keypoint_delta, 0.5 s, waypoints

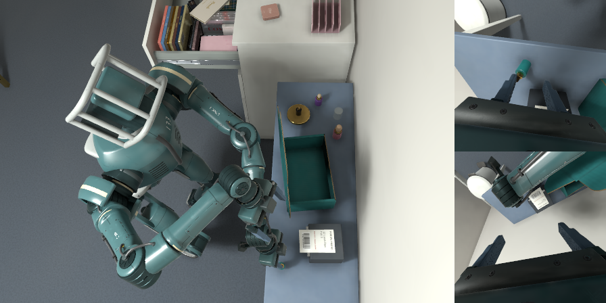R -10 1070 301, 40 90 -18, 40 0 92, 110. L 4 1388 256, 30 95 -12, 24 5 97, 54. Base. Camera 1456, -11 90 42, 99 13 0

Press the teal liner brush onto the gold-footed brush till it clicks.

R500500500 L493490500505497507503503508
